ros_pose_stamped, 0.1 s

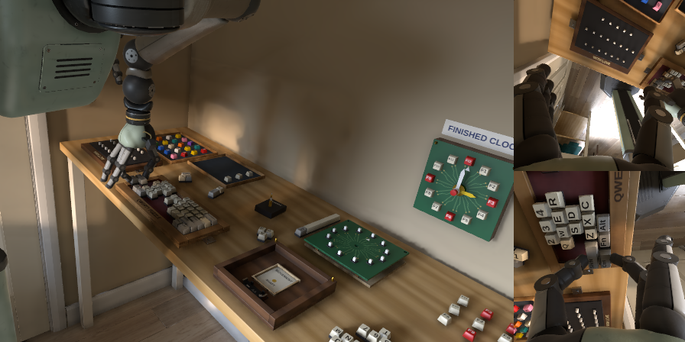R 374 73 869, -2 1 -100, -94 33 2, 29, tips 0 -25 145, 23 84 143, 0 22 146, -23 79 145. L 476 321 1082, 0 0 -100, 0 -100 0, 126, tips 0 76 145, 23 -74 147, 0 -74 147, -23 -74 147. Base. Camera -318 -627 1317, 82 41 -39, 49 -86 12
right_pose: {position: {x: 0.3740, y: 0.0729, z: 0.8688}, orientation: {x: 0.580, y: -0.815, z: -0.009, w: 0.008}}
right_gripper: {position: 0.0290}
right_thumb: {thumb_x: 0.0000, thumb_y: -0.0245, thumb_z: 0.1446}
right_index: {index_x: 0.0230, index_y: 0.0839, index_z: 0.1431}
right_middle: {middle_x: 0.0000, middle_y: 0.0221, middle_z: 0.1460}
right_ring: {ring_x: -0.0230, ring_y: 0.0788, ring_z: 0.1450}
left_pose: {position: {x: 0.4765, y: 0.3213, z: 1.0820}, orientation: {x: 1.000, y: 0.000, z: -0.001, w: 0.001}}
left_gripper: {position: 0.1261}
left_thumb: {thumb_x: 0.0000, thumb_y: 0.0757, thumb_z: 0.1449}
left_index: {index_x: 0.0230, index_y: -0.0741, index_z: 0.1465}
left_middle: {middle_x: 0.0000, middle_y: -0.0741, middle_z: 0.1465}
left_ring: {ring_x: -0.0230, ring_y: -0.0741, ring_z: 0.1465}
base: {forward: 0.0000, left: 0.0000, turn_left: 0.000}

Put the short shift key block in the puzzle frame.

right_pose: {position: {x: 0.3741, y: 0.0723, z: 0.8607}, orientation: {x: 0.580, y: -0.815, z: -0.009, w: 0.007}}
right_gripper: {position: 0.0143}
right_thumb: {thumb_x: 0.0000, thumb_y: -0.0170, thumb_z: 0.1426}
right_index: {index_x: 0.0230, index_y: 0.0887, index_z: 0.1394}
right_middle: {middle_x: 0.0000, middle_y: 0.0103, middle_z: 0.1423}
right_ring: {ring_x: -0.0230, ring_y: 0.0787, ring_z: 0.1450}
left_pose: {position: {x: 0.4764, y: 0.3215, z: 1.0820}, orientation: {x: 1.000, y: 0.000, z: -0.001, w: 0.000}}
base: {forward: 0.0001, left: 0.0000, turn_left: 0.000}
